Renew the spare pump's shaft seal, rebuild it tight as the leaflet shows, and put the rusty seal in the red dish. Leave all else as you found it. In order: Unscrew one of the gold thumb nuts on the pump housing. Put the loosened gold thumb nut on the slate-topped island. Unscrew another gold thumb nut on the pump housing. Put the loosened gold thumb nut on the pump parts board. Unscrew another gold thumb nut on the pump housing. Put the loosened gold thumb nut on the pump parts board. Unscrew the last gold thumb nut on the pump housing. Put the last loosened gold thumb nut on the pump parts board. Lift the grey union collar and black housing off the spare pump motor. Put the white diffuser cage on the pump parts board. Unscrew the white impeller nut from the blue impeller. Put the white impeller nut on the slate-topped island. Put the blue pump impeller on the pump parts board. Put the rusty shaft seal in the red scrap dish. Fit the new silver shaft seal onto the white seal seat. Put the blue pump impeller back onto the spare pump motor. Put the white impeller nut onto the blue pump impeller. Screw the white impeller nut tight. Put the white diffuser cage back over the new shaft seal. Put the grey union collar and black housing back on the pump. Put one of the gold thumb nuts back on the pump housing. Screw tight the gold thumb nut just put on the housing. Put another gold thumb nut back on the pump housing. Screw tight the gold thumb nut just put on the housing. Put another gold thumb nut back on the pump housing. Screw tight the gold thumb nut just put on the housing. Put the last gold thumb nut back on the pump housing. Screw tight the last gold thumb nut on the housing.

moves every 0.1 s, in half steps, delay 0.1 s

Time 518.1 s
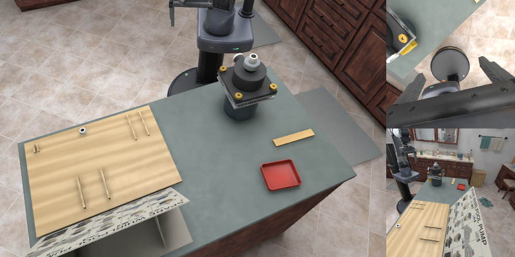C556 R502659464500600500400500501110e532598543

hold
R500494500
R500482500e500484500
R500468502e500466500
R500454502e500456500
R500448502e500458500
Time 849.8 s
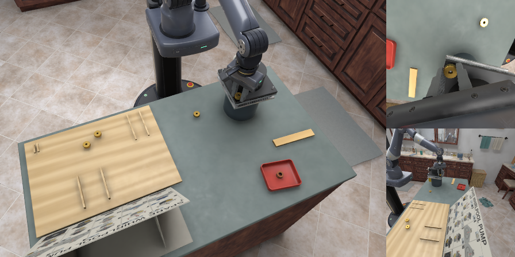C556 R545691411500600500439500579025e512591478

R498504502500620500500
R498504502498620500500
R498504502498622500500
R498504502500620500500
R498502502500612500500
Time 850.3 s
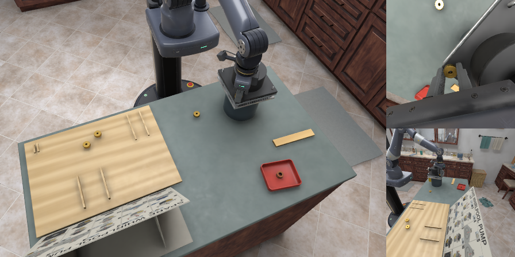C556 R545691411500600500545500589025e512591478

R498502502500570500500
R498502502500528500500
hold
hold
R498502502500498500510
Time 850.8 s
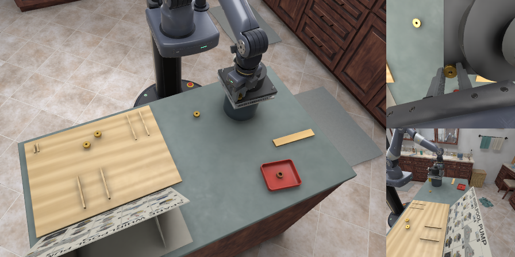C556 R545691411500600500578500562025e512591478

hold
hold
hold
R500500502500492500500
R500498502500452500500
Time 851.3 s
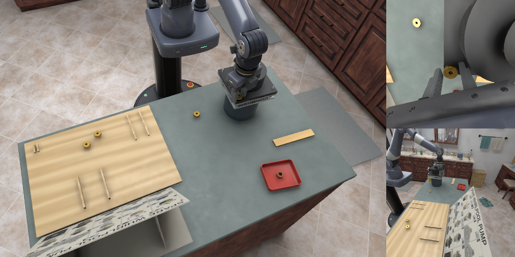C556 R545691411500600500578500563035e512591477

R498496502500408500500
R498496502500388500500
R498498502500386500500
R498498502500384500500
R498498502500382500500
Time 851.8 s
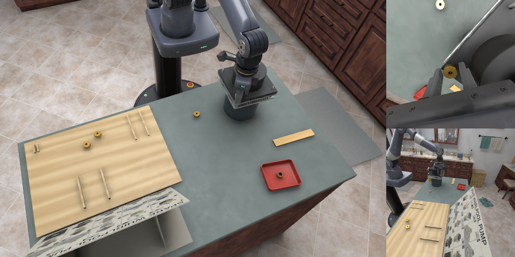C556 R545691411500600500500500600035e512591478

R498498500500384500500
R500498500500382500500
R500498502500384500500
R498498502502384500500
R498498502502386500500
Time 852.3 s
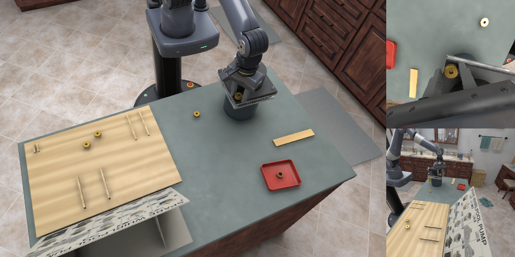C556 R545691411500600499411500546035e512591478

R498500502500386500500
R498500502500384500500
R498498502500384500500
R500498502500382500500
R500498502500382500500
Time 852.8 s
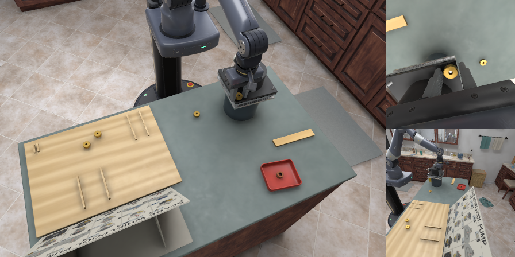C556 R545691411500600500412500453035e512591478

R498498502500384500500
R498498502500392500465
R498500502500432500500
hold
hold
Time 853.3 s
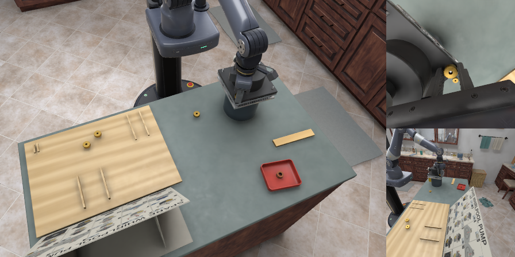C556 R545691411500600500488500401025e512591478

R498500502500508500500
R498500502500544500500
R498502502500584500500
R498502502500604500500
R498502502500608500500
